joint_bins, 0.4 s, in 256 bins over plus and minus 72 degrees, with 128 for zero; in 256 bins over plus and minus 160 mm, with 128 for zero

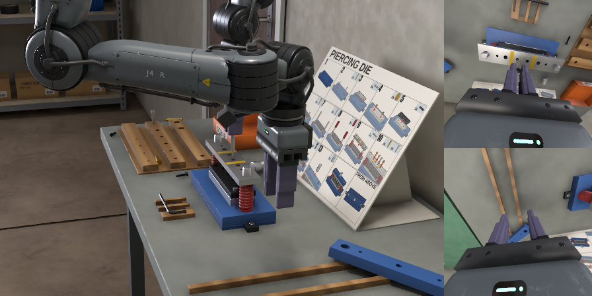R joints -9 -10 29 105 -62 -95 31, 325 -308 155, 0 0 -100, 0 100 0, 40. L joints 60 7 -102 85 -72 -28 166, 343 -16 169, -1 0 -100, 0 100 0, 10. Torso joints 673. Base. Camera -58 -1219 605, 28 89 -35, 96 -29 1

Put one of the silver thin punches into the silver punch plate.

128 128 128 128 128 128 128 108 127 127 127 125 130 128 126 0 128 128 128 128
